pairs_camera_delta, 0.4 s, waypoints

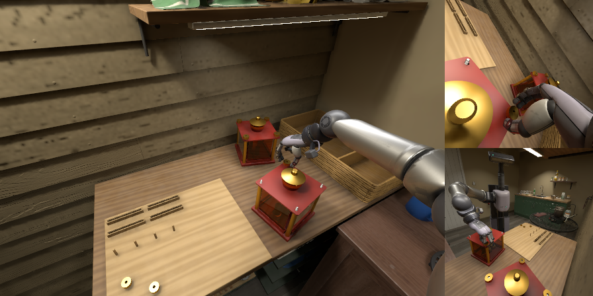R 211 43 657, 1 80 60, -65 -45 61, 30, tips 13 18 104, 20 61 105, 5 61 106, -9 34 55. Base. Camera 593, 0 -79 -61

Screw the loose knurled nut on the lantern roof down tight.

position x=+0 y=+0 z=+0 rotation rx=+0.5 ry=-14.9 rz=-10.5 grip=-15 thumb thumb_x=+0 thumb_y=+8 thumb_z=+1 index index_x=+0 index_y=-8 index_z=+0 middle middle_x=+0 middle_y=-10 middle_z=+0 ring ring_x=+0 ring_y=+0 ring_z=+0 | base forward=+0 left=+0 turn_left=+0.0
